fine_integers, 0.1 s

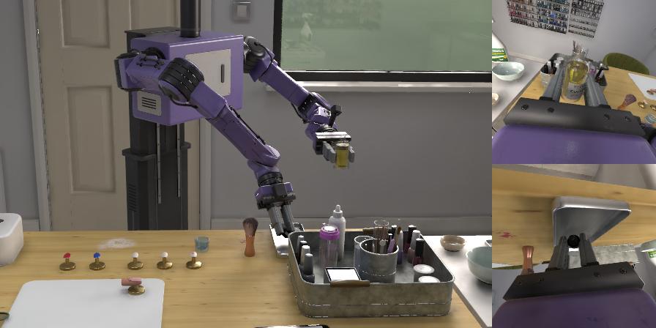R 569 -160 778, 61 -28 -74, 42 91 0, 23. L 642 -21 966, 78 -62 -9, -63 -78 0, 41. Camera 1590 -1496 1483, -63 72 -30, 75 66 2
56892,-15969,77816,5127,23586,-1991,2322,64222,-2051,96571,19235,-6764,17523,4115

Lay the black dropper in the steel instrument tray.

56882,-15953,77572,5109,23594,-1991,3822,64240,-2053,96556,19222,-6763,17532,3106
